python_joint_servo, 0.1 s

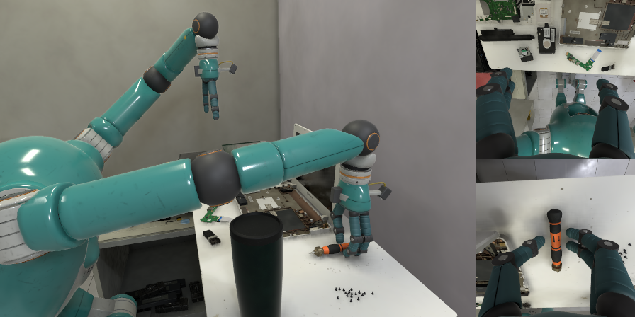R joints 136 41 -94 27 -72 98 -75, 716 -216 18, -8 0 -100, 1 -100 0, 32, tips 0 -25 145, 12 24 147, -12 24 146. L joints 165 68 -83 85 -57 115 -32, 493 178 272, 0 0 -100, 0 -100 0, 126, tips 0 75 145, 12 -74 147, -12 -74 147. Torso joints 205. Camera 392 -761 411, 17 94 -30, 98 -20 -6
right.servo_j([2.366, 0.709, -1.637, 0.466, -1.252, 1.706, -1.317])
right.gripper.move(0.032)
right.move_thumb(0.000, -0.025, 0.145)
right.move_index(0.012, 0.024, 0.147)
right.move_middle(-0.012, 0.024, 0.146)
left.servo_j([2.874, 1.189, -1.455, 1.475, -0.991, 2.013, -0.551])
left.gripper.move(0.126)
left.move_thumb(0.000, 0.075, 0.145)
left.move_index(0.012, -0.074, 0.147)
left.move_middle(-0.012, -0.074, 0.147)
torso.move(0.205)

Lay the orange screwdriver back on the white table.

right.servo_j([2.390, 0.726, -1.635, 0.491, -1.252, 1.726, -1.303])
right.gripper.move(0.033)
right.move_thumb(0.000, -0.026, 0.145)
right.move_index(0.012, 0.025, 0.146)
right.move_middle(-0.012, 0.025, 0.146)
left.servo_j([2.874, 1.189, -1.454, 1.476, -0.991, 2.013, -0.550])
